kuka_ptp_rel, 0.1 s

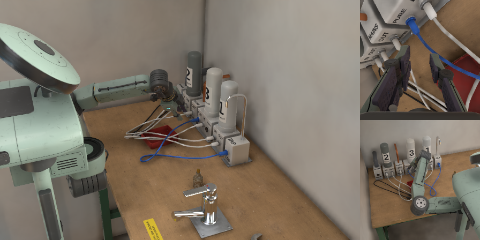R joints -95 99 69 116 -78 -85 16, 674 315 107, 48 33 -81, -49 -67 -56, 30. Torso joints 580. Base. Camera 114 -1052 949, 33 80 -51, 93 -38 1

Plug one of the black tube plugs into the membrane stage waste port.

PTP_REL {A1 -0.56, A2 0.30, A3 -0.43, A4 0.23, A5 -1.02, A6 -0.34, A7 4.13}
